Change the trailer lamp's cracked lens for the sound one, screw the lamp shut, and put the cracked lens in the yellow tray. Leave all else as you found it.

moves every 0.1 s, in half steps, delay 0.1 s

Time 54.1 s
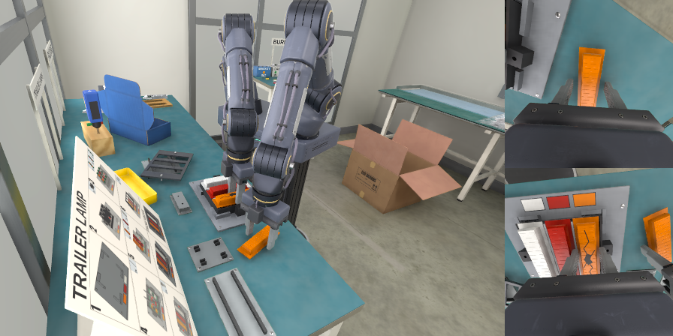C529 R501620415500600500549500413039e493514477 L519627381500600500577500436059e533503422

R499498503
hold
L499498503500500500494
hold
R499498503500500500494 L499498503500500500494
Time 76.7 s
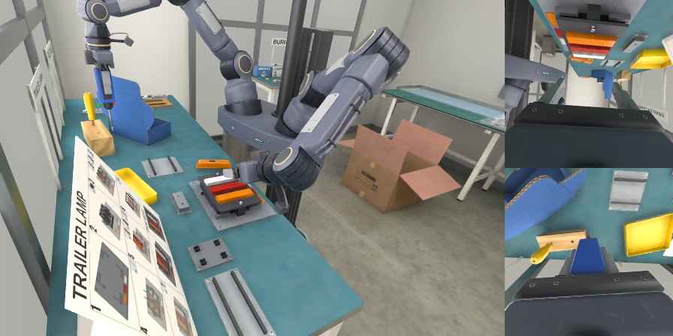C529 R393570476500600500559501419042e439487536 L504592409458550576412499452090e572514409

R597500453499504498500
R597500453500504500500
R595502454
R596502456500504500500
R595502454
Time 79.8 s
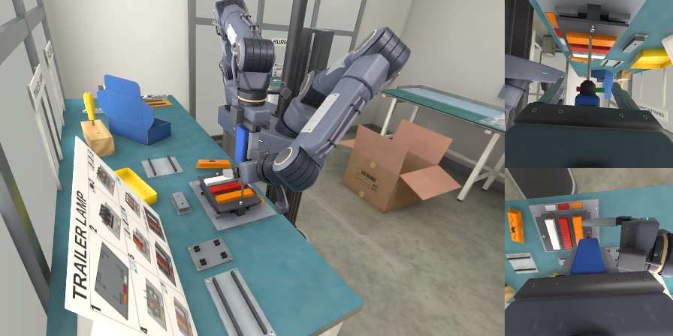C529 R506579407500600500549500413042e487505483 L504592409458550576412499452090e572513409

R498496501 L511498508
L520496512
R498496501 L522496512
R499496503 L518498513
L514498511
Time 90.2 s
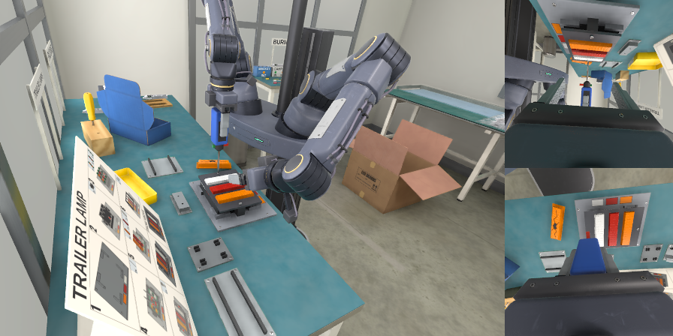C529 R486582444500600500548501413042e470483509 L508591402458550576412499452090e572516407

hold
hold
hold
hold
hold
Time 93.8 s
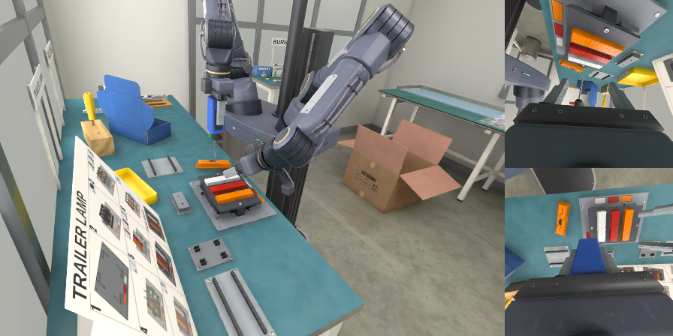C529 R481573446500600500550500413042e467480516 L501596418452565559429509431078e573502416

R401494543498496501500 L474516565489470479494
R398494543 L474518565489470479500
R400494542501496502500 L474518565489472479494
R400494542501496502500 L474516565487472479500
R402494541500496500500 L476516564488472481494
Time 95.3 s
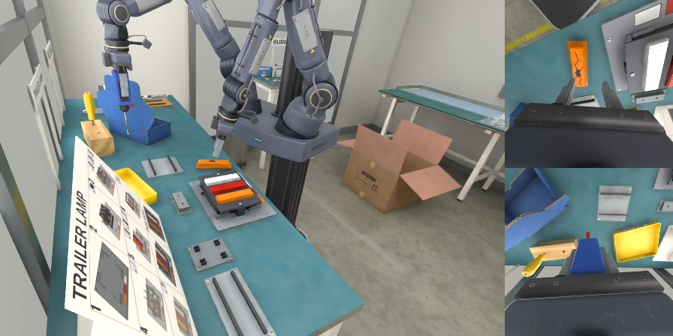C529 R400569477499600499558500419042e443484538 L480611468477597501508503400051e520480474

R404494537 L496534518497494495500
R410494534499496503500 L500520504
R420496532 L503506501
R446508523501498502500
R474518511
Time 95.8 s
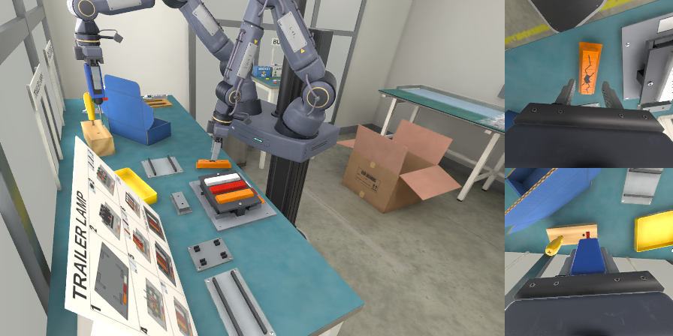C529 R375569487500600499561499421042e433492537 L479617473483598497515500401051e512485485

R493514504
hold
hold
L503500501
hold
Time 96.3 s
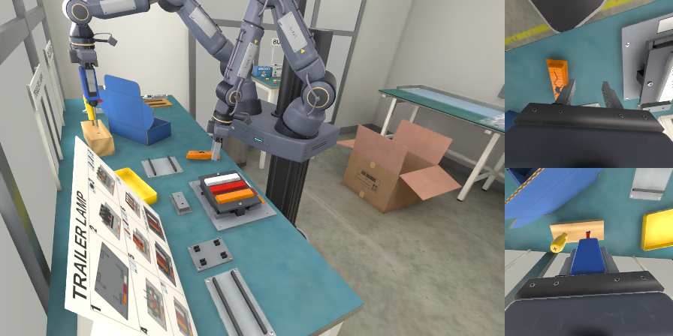C529 R371572488499600499561500421042e431495537 L479617473483598497515500401051e512485485

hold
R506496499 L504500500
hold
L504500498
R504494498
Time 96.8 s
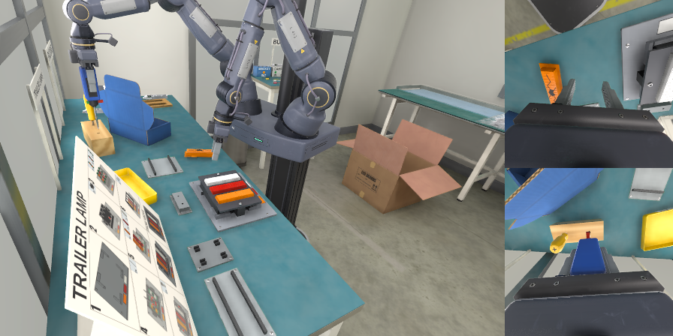C529 R371572488499600499561500421042e431495537 L479618473483598497515500401051e512486484

hold
L503498501
R503502501500500500504 L497498508
R503512501 L487498522
R503522501 L474500538
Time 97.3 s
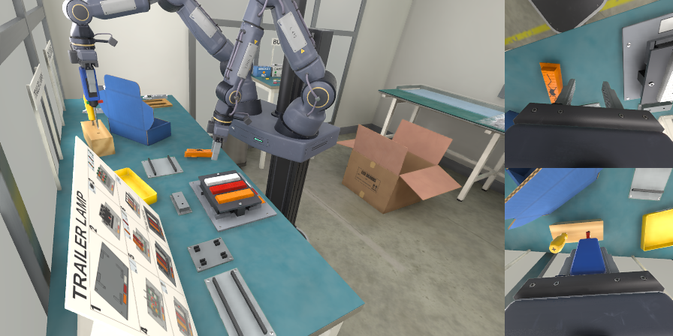C529 R371573488499600499561500421042e431495537 L478618474483598497515500401051e512486485

R503524501 L466500548500498500500
R503526501498498501500 L463498555
R503534501 L461498556
R504544500500500500500 L464502552
R504550498 L469506545
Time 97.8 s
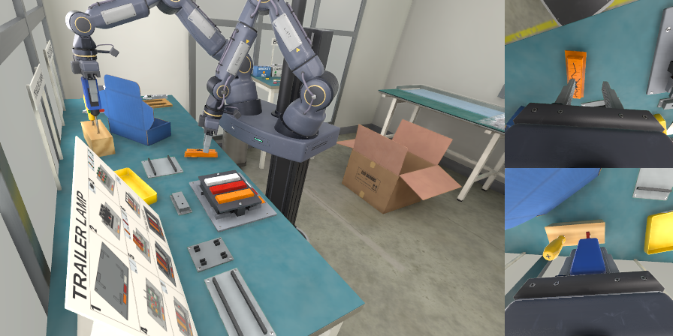C529 R371582488499600499562499421042e429497536 L468618488483598497516499401051e510489500

R504546500 L478516531
R503532501 L492526515
R503518501 L500532504
L502530499
L504522498
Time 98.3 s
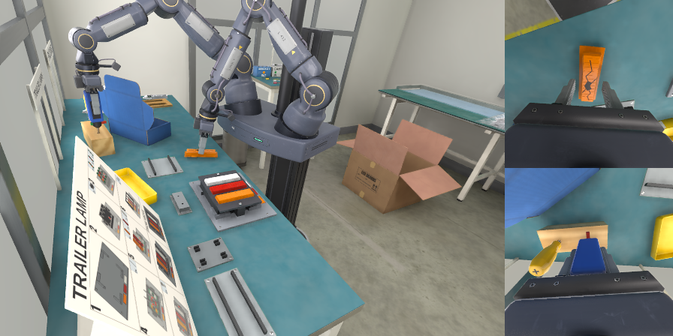C529 R371592488499600499562500421042e427500534 L464624493483599497516500401051e506495506

L503510501
hold
hold
R504498500500500500523 L502498499501500502494
hold
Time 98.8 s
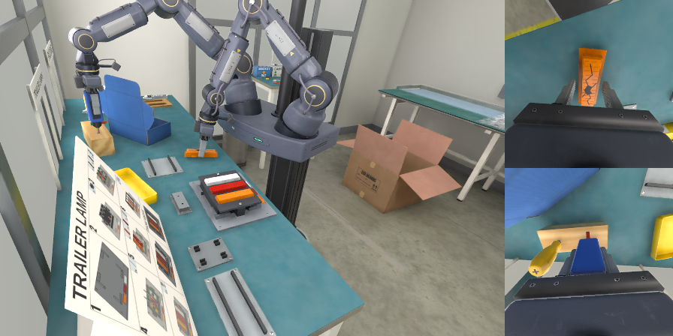C529 R371592488499600499562500421042e427500534 L464626493482598497516500401051e504497505

hold
L504500500500500500494
hold
L502498499500500500494
L502498499
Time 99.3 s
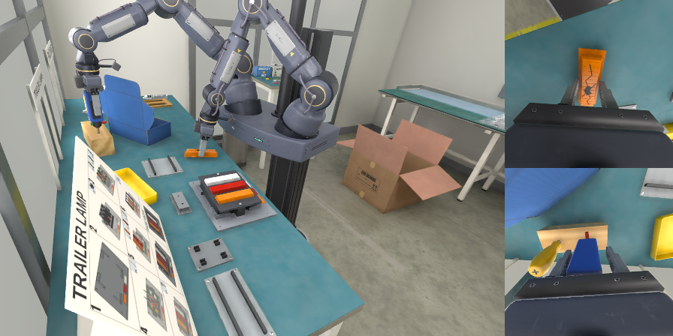C529 R371592488499600499562500421065e427500534 L464626493482598497516500401033e504497504

L502498499500500500494
hold
L503498501500500500494
hold
L503500501500500500494
hold
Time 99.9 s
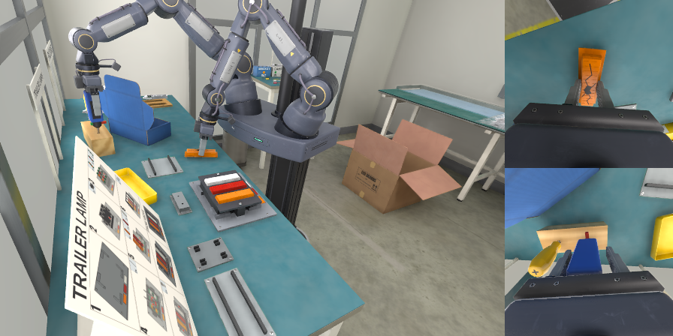C529 R371592488499600499562500421065e427501534 L464626493482598497516500401029e504497505

hold
R502480499500500500510 L502482499
R502460499 L501462497
R503436501 L498448492e532472515
R505418502e514478515 L490444480500502500500
R508402503e520474517 L473454455500508500500
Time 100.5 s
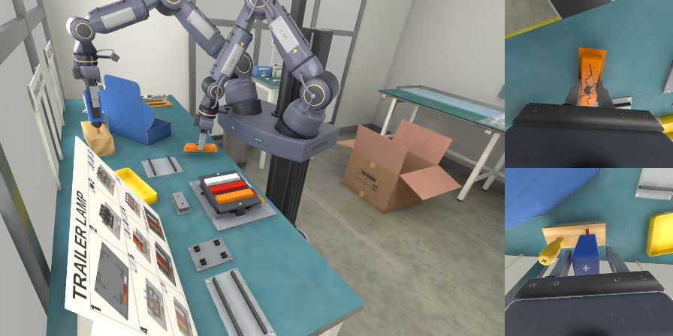C529 R371582488499600499562499421069e428498535 L463618492483598498515500401029e508493506

R515402508e524470517 L456472430500512500500
R535418516e535462525 L449484416500512500500
R551440526e541456537 L447488413498512501500
R549460527 L449490416498514501500
R537474520 L447490413501514502500
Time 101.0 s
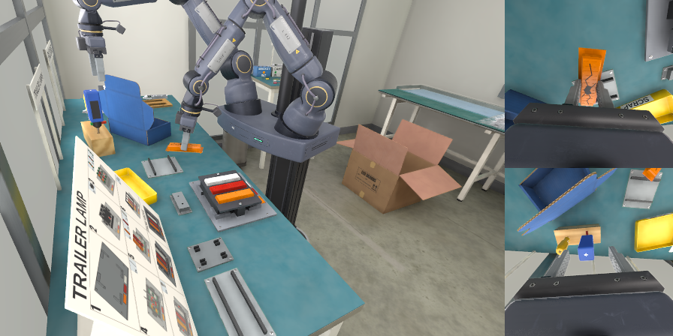C529 R380561493499600499562500421075e438486544 L449612470483599499503500400029e504493491

R522490509 L446490411501514502500
L446490415500514500500
L446490415498514501500
L449490416498514501500e475540446
L448488414501512502500e475546446
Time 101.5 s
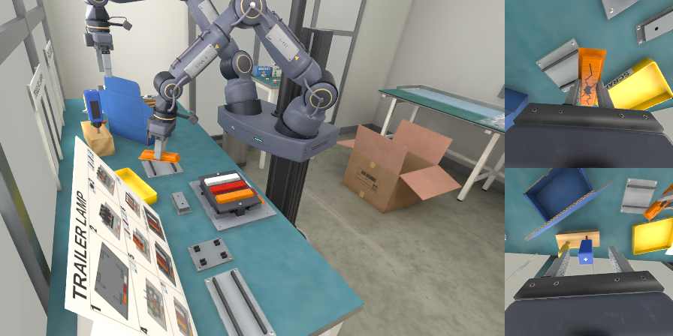C529 R382560494499600499562499421075e440485546 L435610449483599502491500400029e499499476

L447488413501512502500
L446490415499514503500
L447492417498514501500
L451498422498512501500
L459508431499510503500
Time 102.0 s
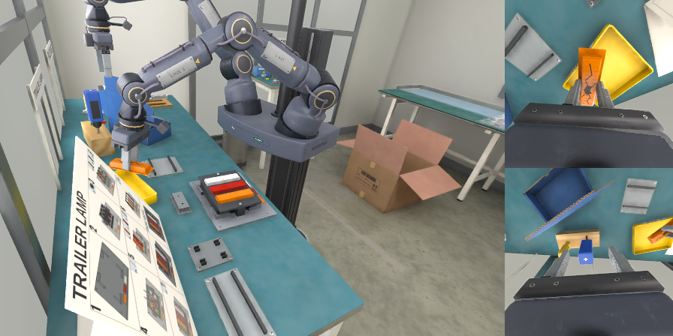C529 R382560494499600499562499421075e440485546 L420608424484599504478500402029e492518457

L474520457501508502500
L489526483
L499516498
hold
L503498501
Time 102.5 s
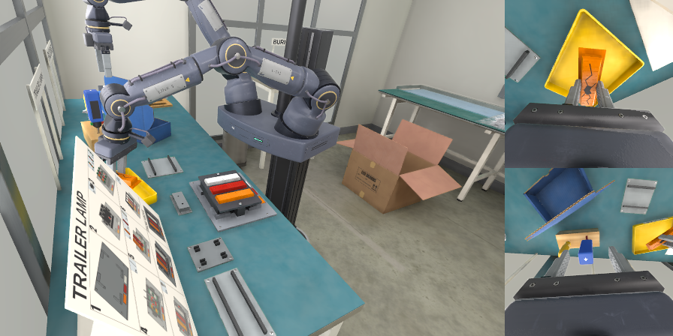C529 R382560494499600499562499421075e440485546 L416613418483598505474500403029e490528452

hold
L503502501
L504516500
L504534500
L502544499
L502546499
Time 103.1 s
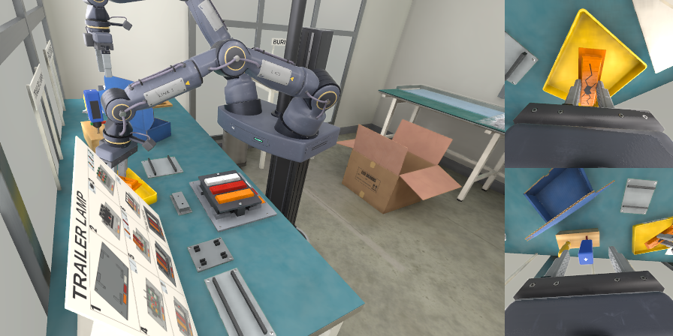C529 R382560494499600499562499421075e440485546 L416617418483598505474500403029e489530452

L503538501
L503524501498500501517
L503512501
hold
hold
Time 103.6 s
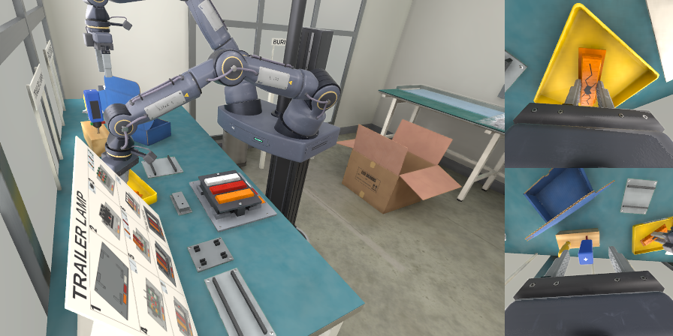C529 R382560494499600499562499421075e440485546 L415625418483598504474500403029e488535451

hold
hold
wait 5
L504496500
hold
hold
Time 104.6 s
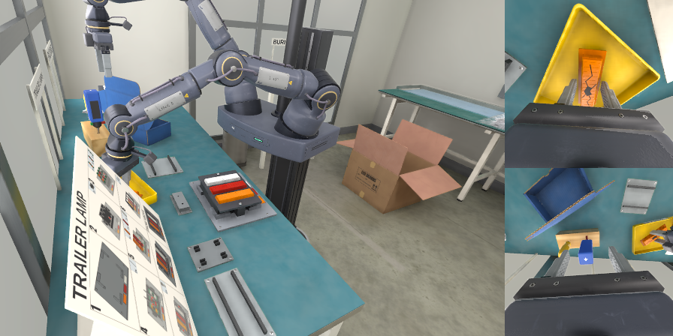C529 R382560494499600499562499421075e440485546 L416626418483599504474500403046e488536451

hold
L503480501
L503458501
L505432502
L512420505500500500534
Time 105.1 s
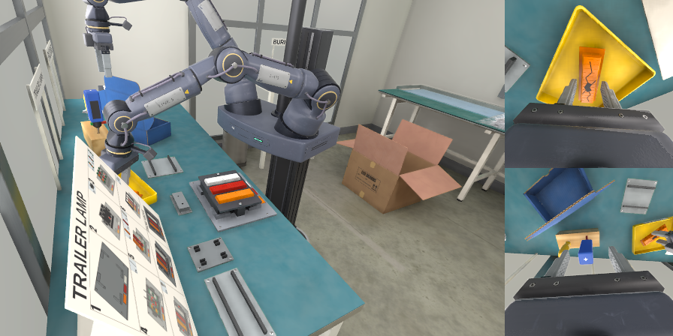C529 R382560494499600499562499421075e440485546 L416620418483599504474500403046e489530452

L522414513e517430520
L539416520e524418526
L555422528e537406528
L563436531e542412526
L553454525502500499500e533438521
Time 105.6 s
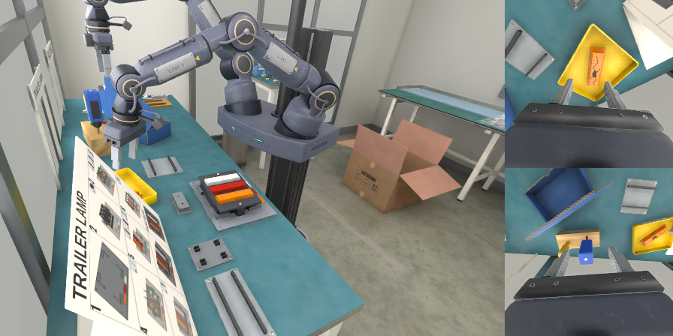C529 R382560494500600499562499421075e440485546 L423600422483598504475499403066e495511457

L536468518
L519486511
L508496503
hold
hold
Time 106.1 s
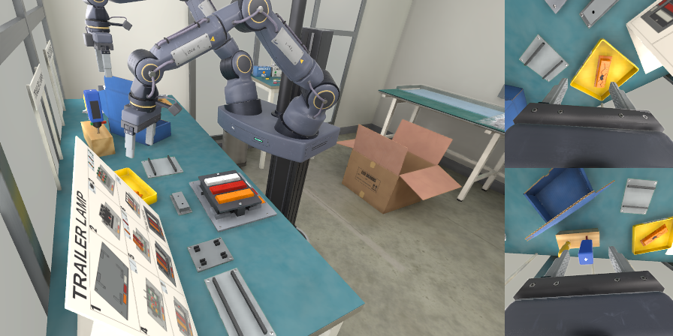C529 R382560494499600499562499421075e440485546 L431593426483598505475500403080e501500461

hold
hold
hold
hold
hold
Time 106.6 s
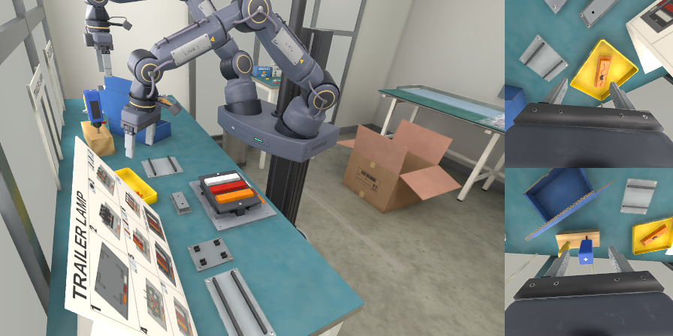C529 R382560494499600499562499421075e440485546 L431593426483598505475500403080e501501461

hold
hold
hold
hold
hold
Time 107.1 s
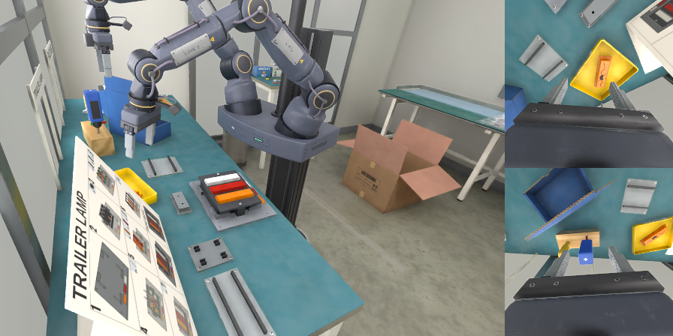C529 R382560494499600499562499421075e440485546 L431593426483598505475500403080e501501461

done
